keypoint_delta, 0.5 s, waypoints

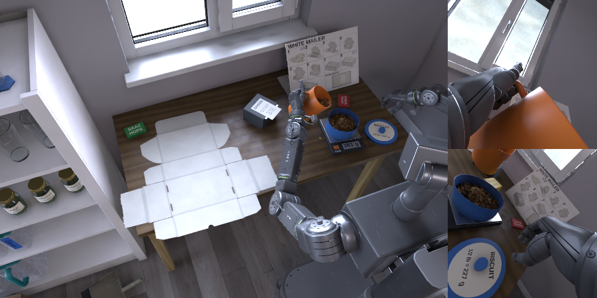R 655 1144 993, -9 99 10, -68 -14 72, 27, tips 13 20 104, 18 59 105, 4 59 106, -11 59 102, -23 61 92. L 305 1046 1023, 64 7 77, 61 56 -56, 0, tips 45 -84 65, 19 -38 47, 4 -37 44, -10 -35 39, -24 -36 45. Base. Camera 1261, -3 82 57, 100 3 0

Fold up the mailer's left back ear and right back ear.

R500500499503501498497500504t500500500i500500500m499501501r500499500l500500500 L469522435468468529457486525t501500500i501499501m500498501r500499500l500499500 B500500500
